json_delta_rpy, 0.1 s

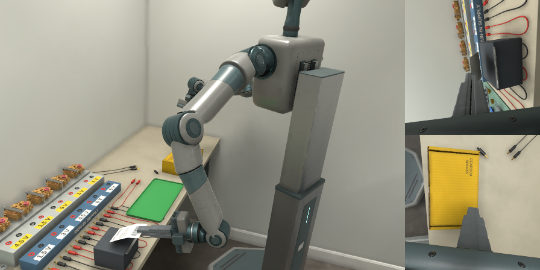R 555 100 190, 8 23 -97, 94 30 15, 0. L 67 736 137, 84 49 -21, -18 -10 -98, 0. Base. Camera -668 1284 860, 62 -69 -38, -72 -69 7

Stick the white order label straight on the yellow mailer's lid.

{}
